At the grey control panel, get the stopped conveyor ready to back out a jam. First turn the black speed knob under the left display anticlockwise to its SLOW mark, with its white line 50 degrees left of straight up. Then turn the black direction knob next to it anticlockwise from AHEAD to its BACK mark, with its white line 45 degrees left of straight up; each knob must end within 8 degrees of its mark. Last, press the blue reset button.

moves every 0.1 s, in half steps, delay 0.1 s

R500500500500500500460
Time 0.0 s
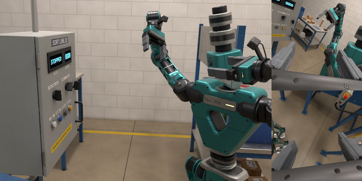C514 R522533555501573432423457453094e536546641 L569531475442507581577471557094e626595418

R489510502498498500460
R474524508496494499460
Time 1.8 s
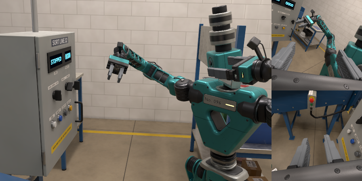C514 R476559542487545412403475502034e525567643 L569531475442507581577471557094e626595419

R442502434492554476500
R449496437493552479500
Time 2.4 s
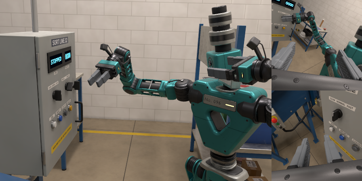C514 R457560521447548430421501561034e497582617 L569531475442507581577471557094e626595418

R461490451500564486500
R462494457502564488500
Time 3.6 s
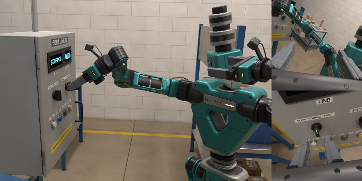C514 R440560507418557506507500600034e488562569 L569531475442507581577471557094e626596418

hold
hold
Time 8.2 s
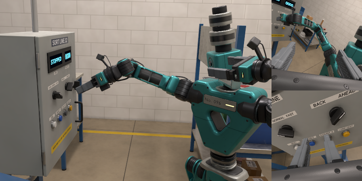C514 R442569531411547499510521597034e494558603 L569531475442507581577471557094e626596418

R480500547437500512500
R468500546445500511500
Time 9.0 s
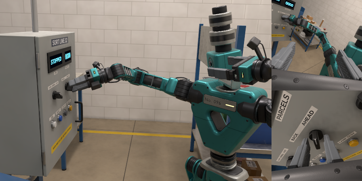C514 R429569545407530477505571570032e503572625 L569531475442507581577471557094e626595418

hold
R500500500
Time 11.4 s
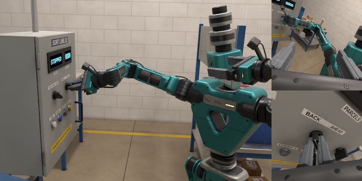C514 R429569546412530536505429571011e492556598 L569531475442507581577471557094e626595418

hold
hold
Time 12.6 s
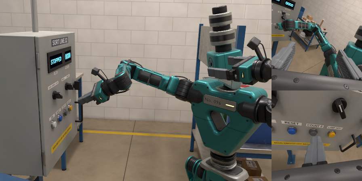C514 R442584531417551522505467594000e491556593 L569531475442507581577471557094e626596418

R460570437441506488500
R447552455465502492500
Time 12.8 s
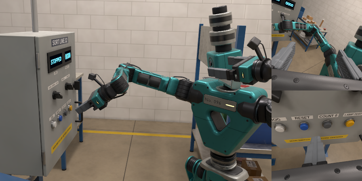C514 R440592524420559512507490599000e489560591 L570531475442507581577471557094e626595418

R443530475488500498500
R453512488
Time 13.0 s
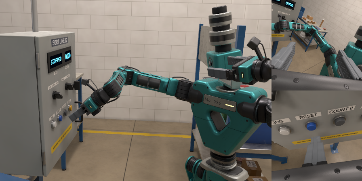C514 R434598519422562506508500600000e488564589 L569531475442507581577471557094e626595418

R466504497
R475500502
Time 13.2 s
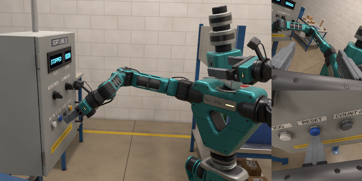C514 R429599518422562506508500600000e488565587 L569531475442507581577471557094e626595418

R479500503
R486500502
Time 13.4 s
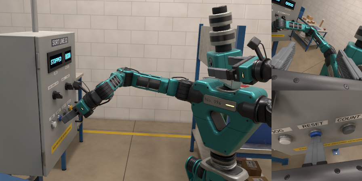C514 R427599518422562506507500600000e488565587 L570531475442507581577471557094e626595418

R488500502
hold
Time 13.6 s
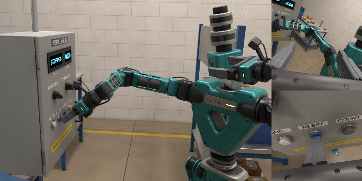C514 R427599518422562506507500600000e488565586 L570531475442507581577471557094e626595418

hold
R510496500
R537492498500500502540e503488507
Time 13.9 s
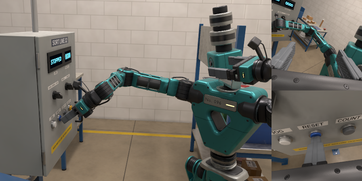C514 R427599518422562506507500600000e488565586 L570531475442507581577471557094e626595418

R572476495500500502540
R596462495500500500540
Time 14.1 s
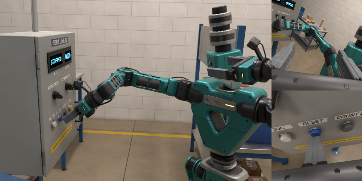C514 R431598518422562506507500600000e488564587 L569531475442507581577471557094e626595418

R596452495500500500540
R582450495502500500540
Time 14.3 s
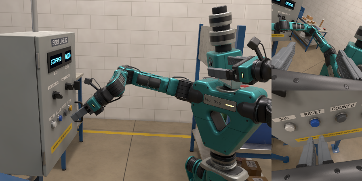C514 R441594517421562505507500600016e489562588 L570531475442507581577471557094e626595418

R561460496502500500540
R539472496500502500540
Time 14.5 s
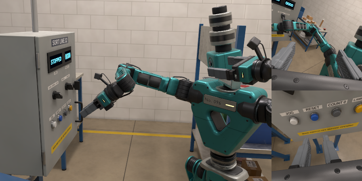C514 R450589517421561505507500600034e489559587 L569531475442507581577471557094e626596418

R518486499500502498540
R504496499500500498540
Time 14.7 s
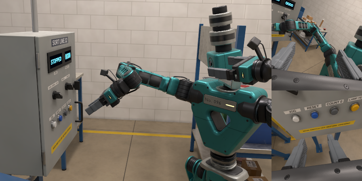C514 R455585516421561506507500600052e489558586 L570531475442507581577471557094e626596418

R500500500500500500533
hold
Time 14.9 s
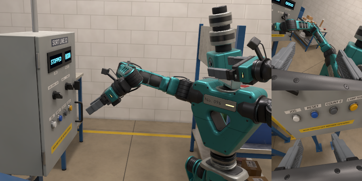C514 R456585516422562506508500600070e489557586 L569531475442507581577471557094e626595418

hold
hold
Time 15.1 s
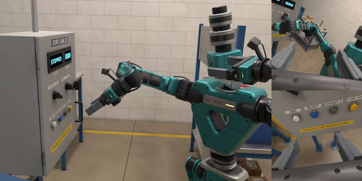C514 R456585516421562506508500600088e489557586 L569531475442507581577471557094e626595418

hold
hold
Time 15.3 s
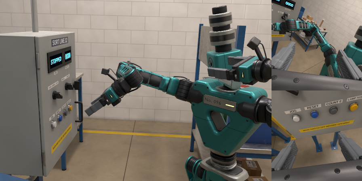C514 R456585516421562506508500600094e489557586 L569531475442507581577471557094e626595418

hold
hold
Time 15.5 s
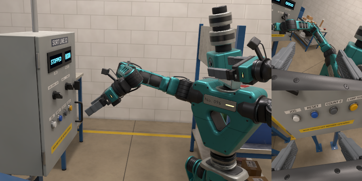C514 R456585516421562506508500600094e489557586 L569531475442507581577471557094e626595418

hold
hold
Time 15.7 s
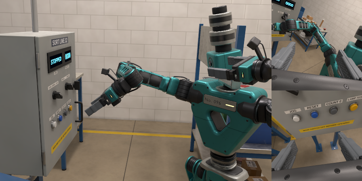C514 R456585516421562506508500600094e489557586 L569531475442507581577471557094e626595418

hold
hold
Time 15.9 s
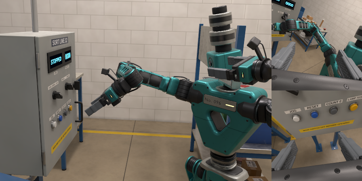C514 R456585516421562506508500600094e489557586 L569531475442507581577471557094e626595418

done
